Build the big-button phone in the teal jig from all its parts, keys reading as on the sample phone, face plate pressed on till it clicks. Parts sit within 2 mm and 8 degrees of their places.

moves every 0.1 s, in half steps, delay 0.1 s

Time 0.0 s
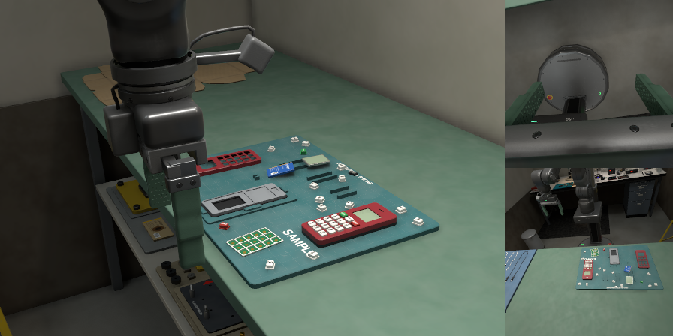C524 R480572380500600500534500406110e404461389

hold
R498500501 B504503500
B513511500
B524521500
B534530501
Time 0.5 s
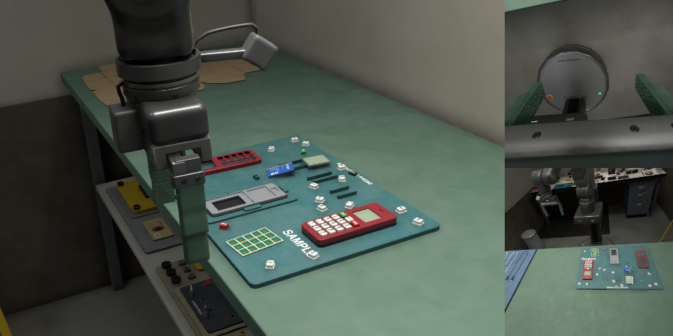C524 R481571383500600500534500406110e405461391

B541535501
B543536501
B540534501
B533529501
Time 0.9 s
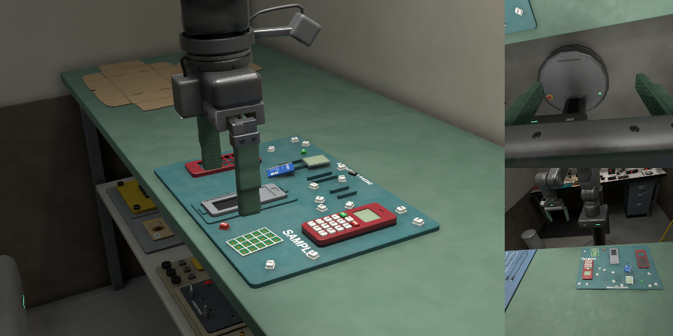C524 R493572404500600500535500406110e416461410

B523520500
B511509500
hold
R498498494
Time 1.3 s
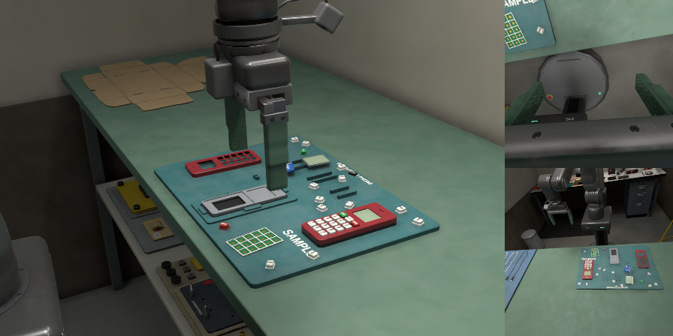C524 R498572414500600500535500406110e422461422

hold
hold
hold
hold
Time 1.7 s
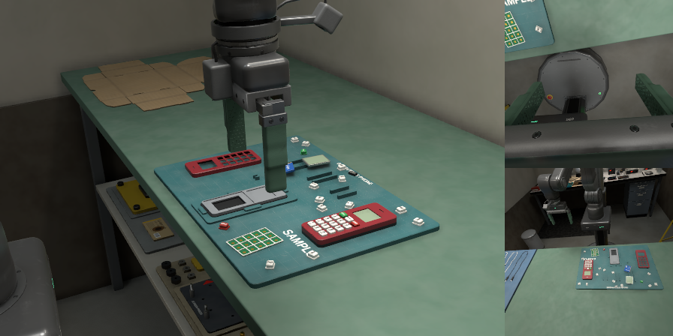C524 R498572413500600500535500406110e422461422

hold
R500502519500494500460
R503506544497486499460
R504512577495474498460
R505516604495466498460
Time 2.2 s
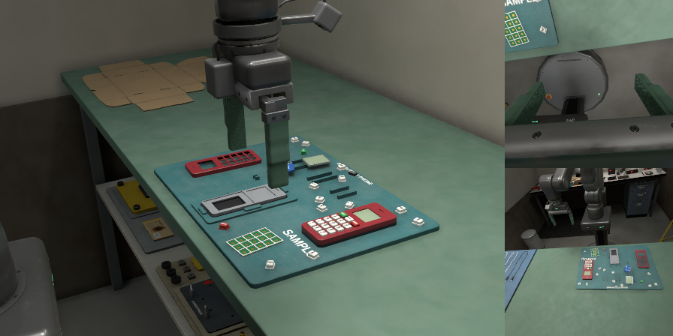C524 R499572417500600499539499408097e423461423

R505520617497462497478
R506522619497460497500
R506522619496460495500
R507524621496460495500
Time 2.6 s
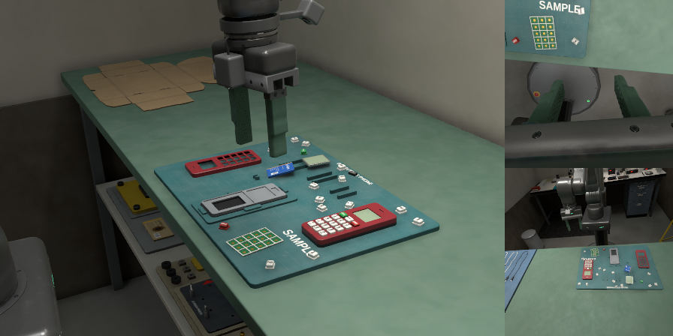C524 R500576441503600496562495422053e426462430

R507526621498460494500
R508530618498460494500
R508532618498460494500
R506536619498460494500
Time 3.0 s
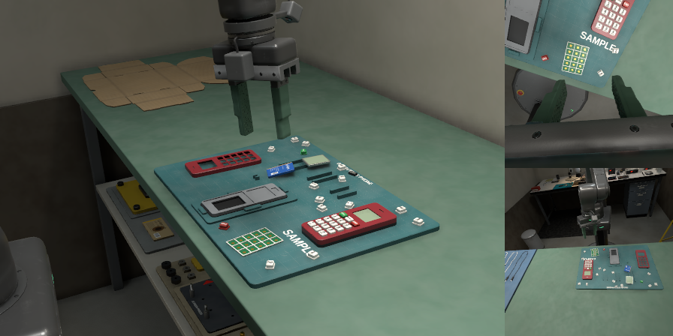C524 R502582466508599494582490444054e432465441

R507540621500460494500
R508542618500460494500
R508548618501460496500
R508552618500460494500
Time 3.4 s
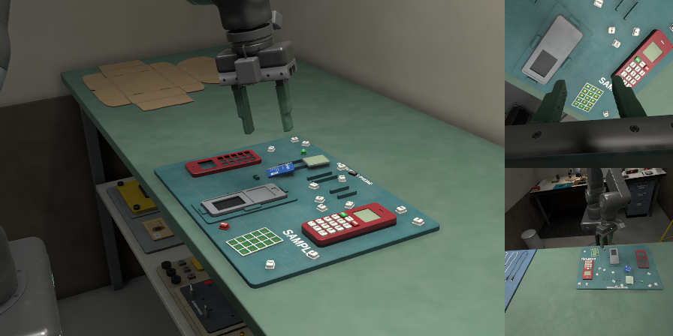C524 R503591492513599495594486470054e437471457

R507558616500460494500
R508560612502462493500
R507548587502470495500
R505532556501480497500
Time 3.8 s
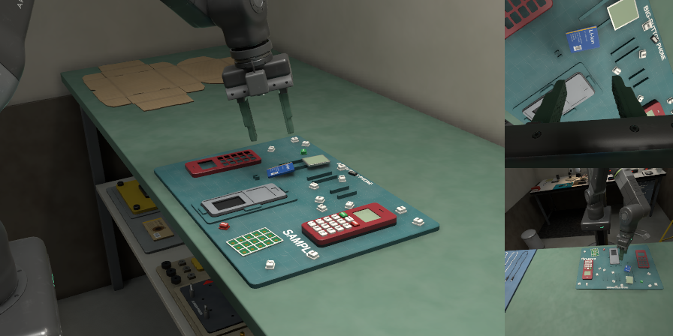C524 R505603517518598499598482498054e442482474

R500514525
R500504506502498499500
hold
hold
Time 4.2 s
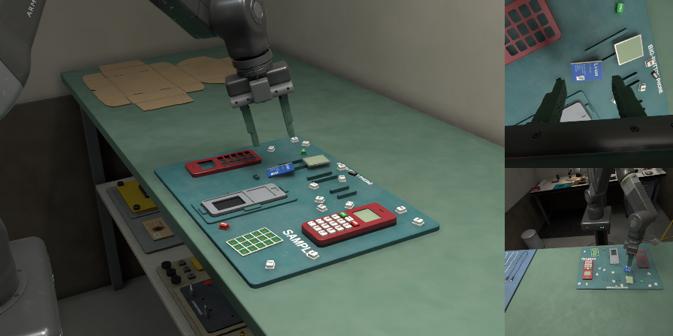C524 R505607525519598501598481507054e444486479

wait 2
R499496496
hold
R499498496
hold
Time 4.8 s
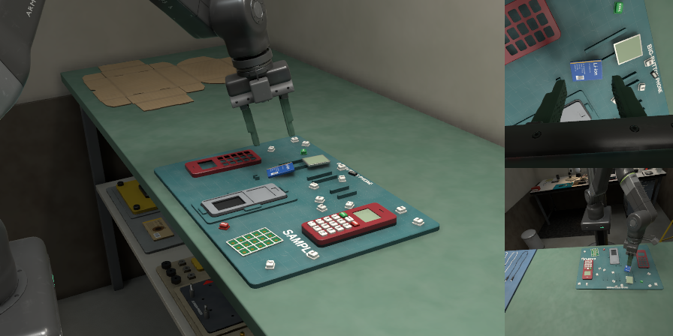C524 R505607524519598501598480507054e444486479

hold
R502520495
R506544494501500497500
R510556492
R507552491
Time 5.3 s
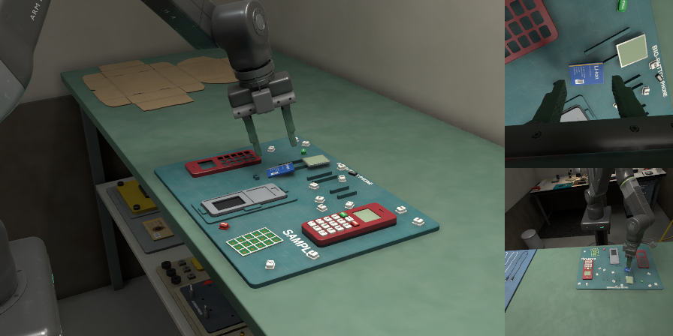C524 R506614524520598501598480507054e445488481

R504540492
R501528496
R499514498
R497504499
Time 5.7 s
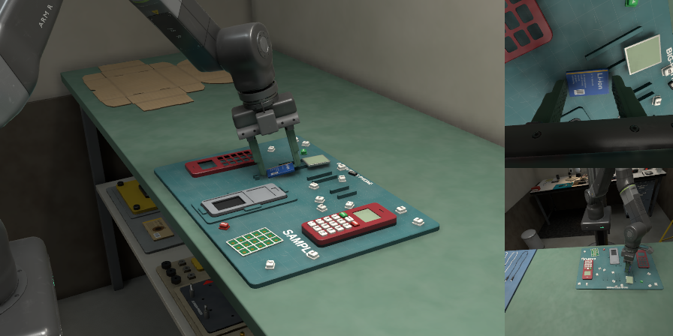C524 R507622523520598502598480507054e449493484

hold
hold
R499498498500500500492
hold
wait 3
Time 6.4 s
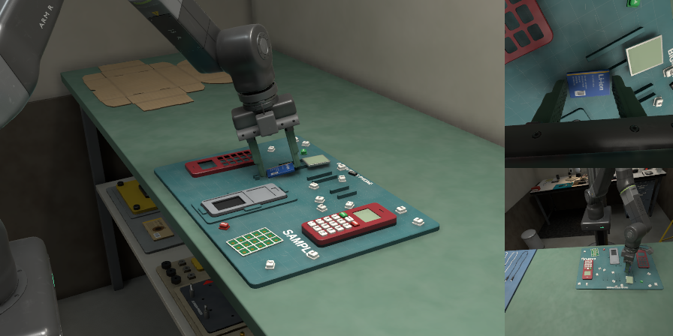C524 R507622523520598501598480507051e449494485

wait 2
R499488498
R498480494
R487478481501494502500
R472482463500486506500
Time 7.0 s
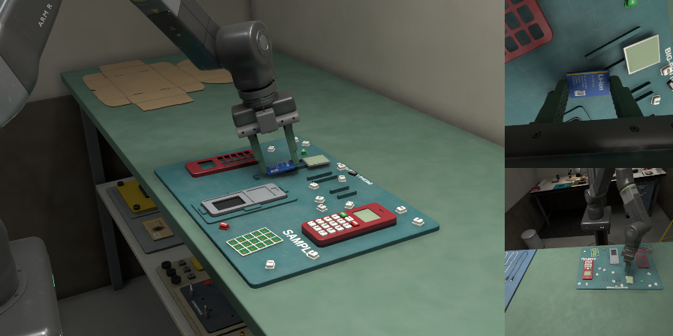C524 R507620523520598501598479507049e448493484

R449486435498478513500
R432492410496470518500
R423496398494466519500
R426500399494466519500
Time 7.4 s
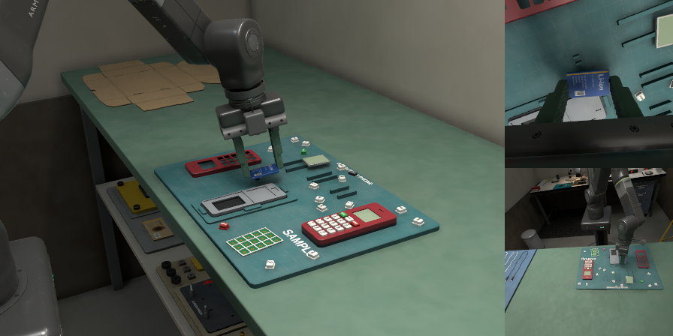C524 R497617510512599503597488522049e446485476

R440502421495474515500
R460504448495482510500
R481508475
R492512490
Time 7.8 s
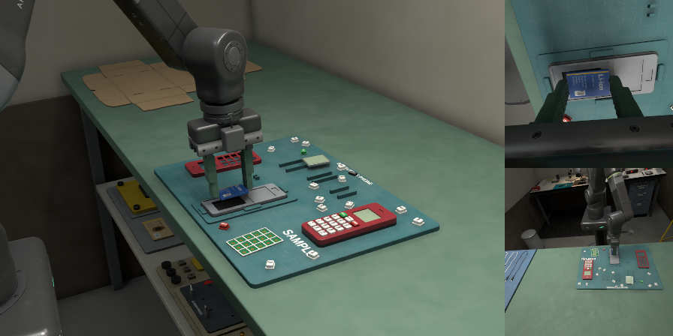C524 R485618494501600501591499541049e444480469

R499510498
hold
hold
hold
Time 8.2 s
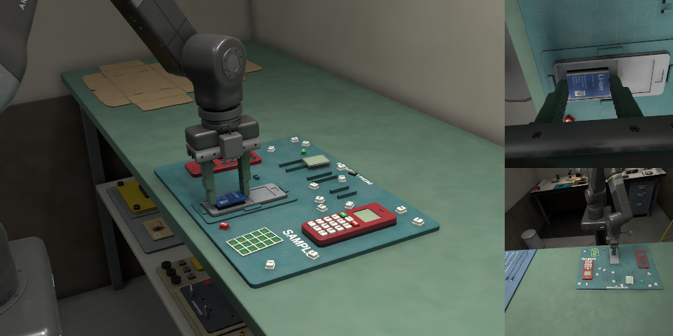C524 R484620493500600500591500542049e444481470

R499502498
R499506498
R499506498
R499504498
R499502498
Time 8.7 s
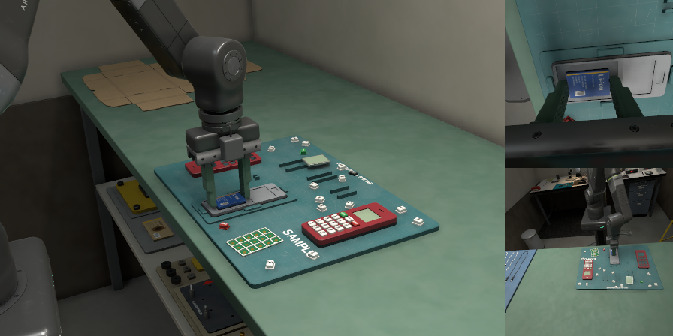C524 R484621493500600500591500542049e445481471

R497502499
R497502499
R499502498
hold
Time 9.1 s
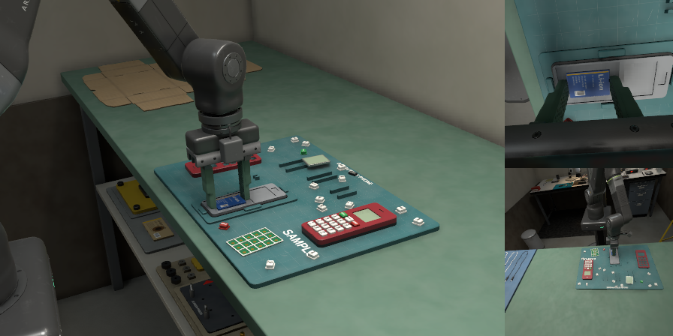C524 R484622493500600500591500542049e445482471

hold
hold
R499500498500500500510
R499500498500500500504
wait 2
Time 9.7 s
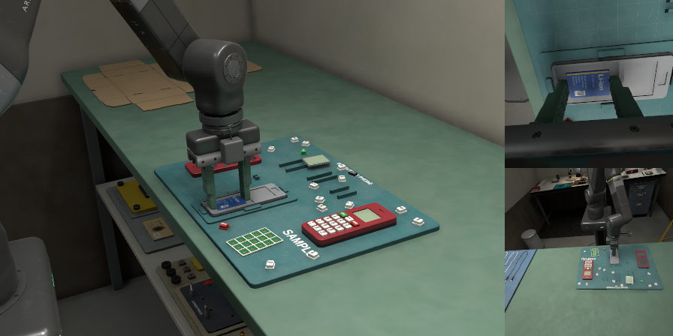C524 R484622493500600500591500542050e446482471

hold
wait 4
R497500499500500500490
R497500499500500500490
R499500498500500500490
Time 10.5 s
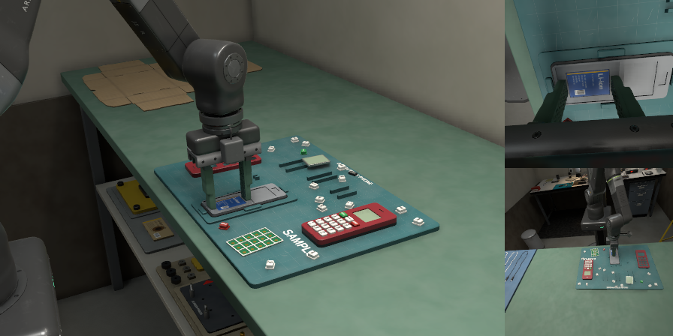C524 R484622493500600500591500542051e446482471

R499500498500500500490
R499500498500500500476
hold
hold
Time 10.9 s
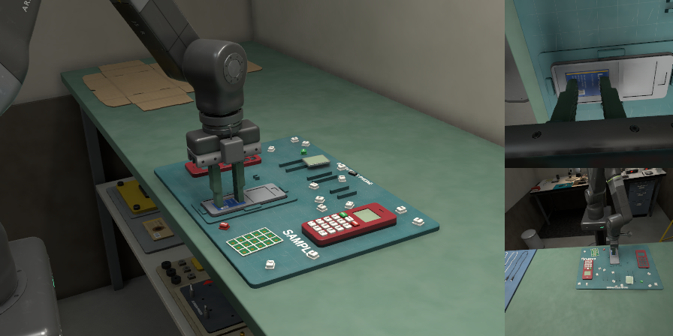C524 R484622493500600500591500542017e446482472

hold
R499494498
R499484498
R507478502502498499500
R524482508502496499500
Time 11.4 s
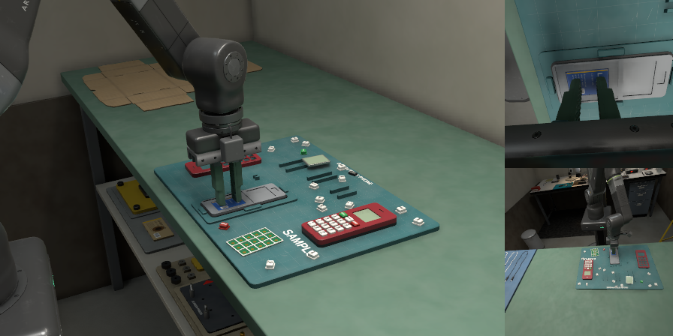C524 R484621493500600500591500542017e445481471

R552488522500492500500
R583492536498486501500
R603494544500482500500
R608498547500482500500
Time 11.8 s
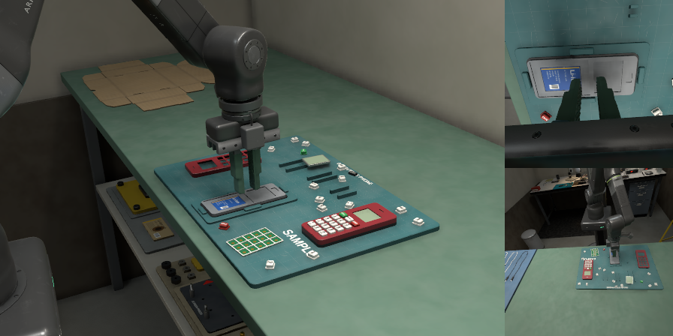C524 R495618498500600500588500547017e449484471

R608498547500482500500
R605498546499482498500
R605500546501482497500
R608502547502482499500
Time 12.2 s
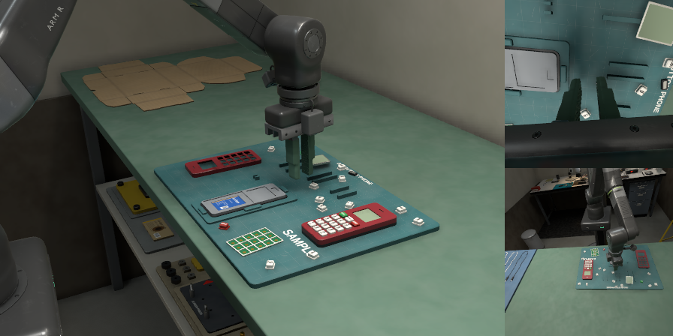C524 R518618508500600499581501559017e461494475

R592506539502484499500
R565510528501490497500
R535514515501494497500
R515522505
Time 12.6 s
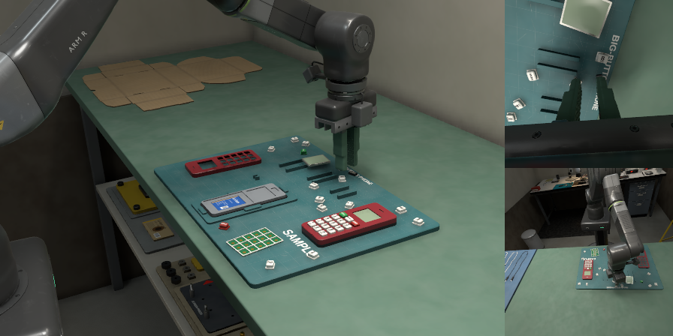C524 R538619517500600500574500567017e471508480

R502522499
hold
hold
R499498498
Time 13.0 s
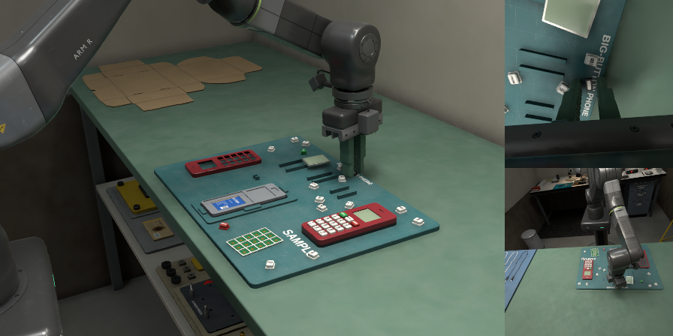C524 R540623518500600500573500568017e473511481

hold
R499498498500500500489
hold
hold
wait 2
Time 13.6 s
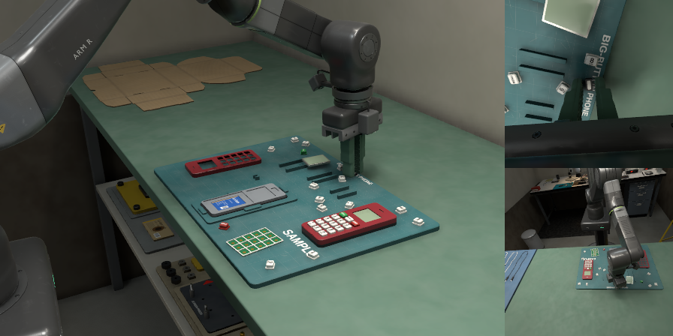C524 R540623518500600500573500568007e473511481

hold
R499492498
R499482498
R489474493500502500500
R469474485500508500500
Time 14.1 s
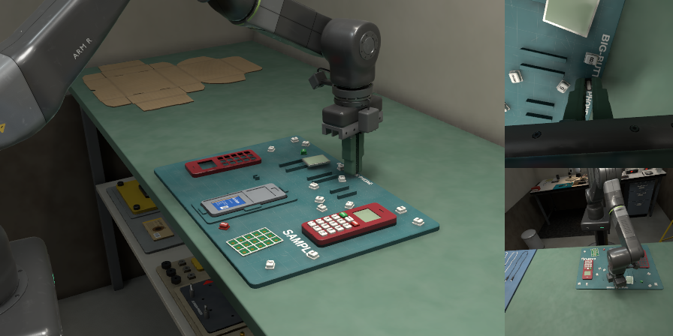C524 R540622518500600500573500568007e472510480

R439478473500516500500
R407486459500524500500
R385492450500528500500
R379496445500530500500
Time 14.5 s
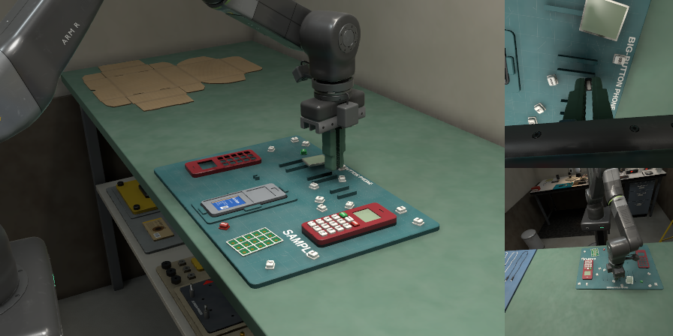C524 R528618512500600500580500560007e465500477

R396500452501526502500
R426500465501520502500
R457504479500512500500
R480510492
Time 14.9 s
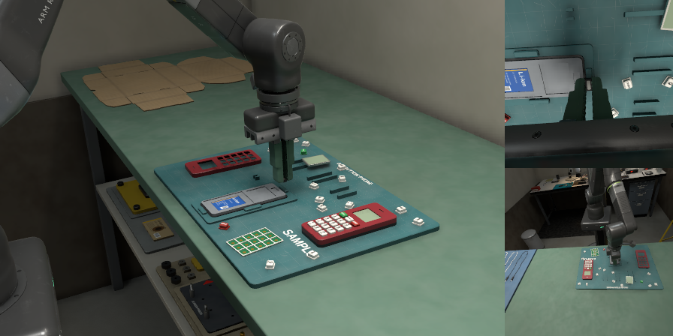C524 R506618503500600500590500544007e454488473

R495512498
hold
hold
R499498498
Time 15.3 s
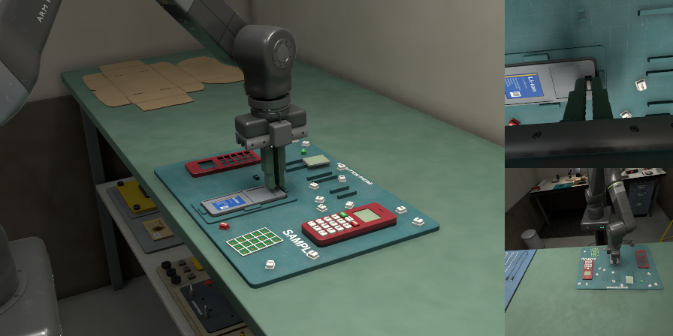C524 R504620502501600500591499542007e454488473

hold
R499502498
R499506498
R499506498501500502500
R499504498
